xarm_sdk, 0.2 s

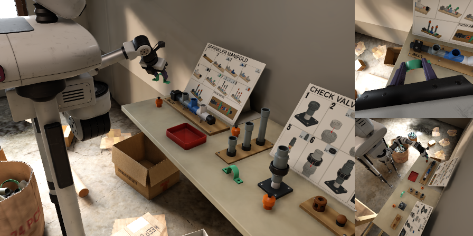R 675 345 177, 55 33 -77, 51 -86 0, 41. Base. Camera 38 -832 664, 47 75 -47, 85 -52 1
arm.set_servo_cartesian([675.3, 345.0, 177.0, -179.8, -40.0, 30.2])
arm.set_gripper_position(315)
base.move(0.0, 0.0, 0.0)

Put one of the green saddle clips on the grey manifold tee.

arm.set_servo_cartesian([691.5, 334.4, 186.5, -179.7, -40.1, 39.6])
arm.set_gripper_position(238)
